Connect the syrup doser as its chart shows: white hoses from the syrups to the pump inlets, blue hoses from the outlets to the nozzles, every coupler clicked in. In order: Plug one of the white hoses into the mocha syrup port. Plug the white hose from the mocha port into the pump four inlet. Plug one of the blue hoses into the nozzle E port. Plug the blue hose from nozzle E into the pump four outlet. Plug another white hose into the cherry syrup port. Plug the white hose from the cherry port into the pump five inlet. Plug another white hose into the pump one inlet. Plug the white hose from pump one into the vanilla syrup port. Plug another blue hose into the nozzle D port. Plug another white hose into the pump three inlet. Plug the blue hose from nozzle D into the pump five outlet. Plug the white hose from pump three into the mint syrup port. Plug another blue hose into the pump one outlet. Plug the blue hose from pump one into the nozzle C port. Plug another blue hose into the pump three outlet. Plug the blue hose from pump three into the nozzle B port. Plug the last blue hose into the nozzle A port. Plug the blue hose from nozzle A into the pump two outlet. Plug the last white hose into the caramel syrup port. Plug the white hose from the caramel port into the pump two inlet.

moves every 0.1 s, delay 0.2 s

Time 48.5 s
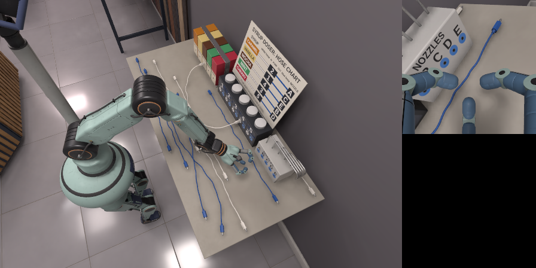C560 R551752351579557478439569461031t500476632i520512632m479512632e457641362

R510501485512515501500
R510501486512515501500
R510501486512514502500
R510501485511515501500
R510503484511515501500
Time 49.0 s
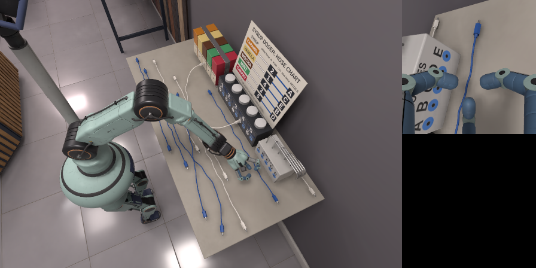C560 R556753344570565471431572494031t500476632i520512632m479512632e459643359

R513505482511515501500
R515505479510514501500
R518508474509513500500
R520510472507510500500
R518511474504506500500
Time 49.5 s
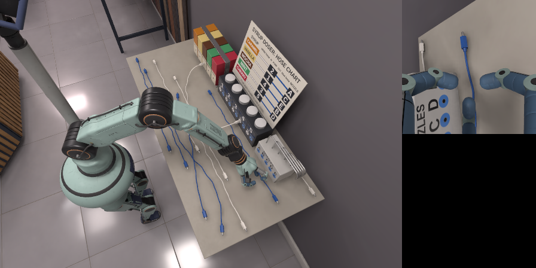C560 R562755334560573467432568528031t500476632i520512632m479512632e463648355

R513508482
R506504491
R502501497
hold
R500500500
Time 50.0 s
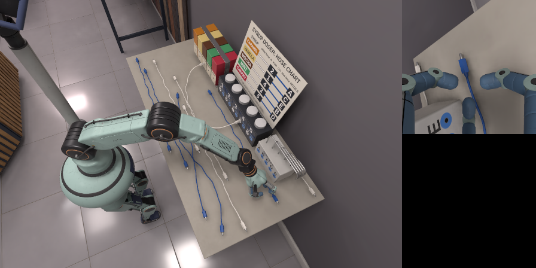C560 R570759323556576467435565539031t500476632i520512632m479512632e468657349

R501500500
R508503497501500502500
R516506493502500504500
R523508490503500505500
R525510490503500506500
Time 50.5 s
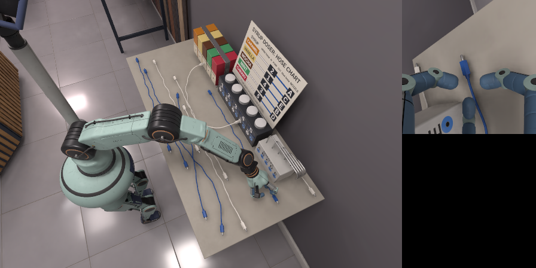C560 R572760322555577467434564539031t500476632i520512632m479512632e468659349

R523514492503500504500
R519516494
R511516496
R504514498
R500509500
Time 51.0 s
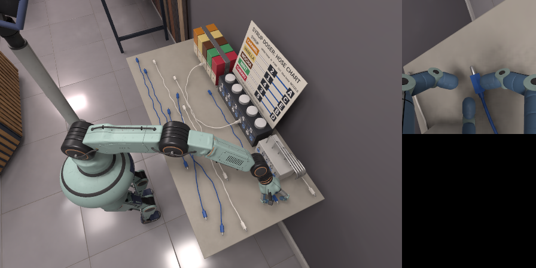C560 R584768319549582471429557542031t500476632i520512632m479512632e474678345

R499505500
R494502498
R488501494
R481500491
R477500490
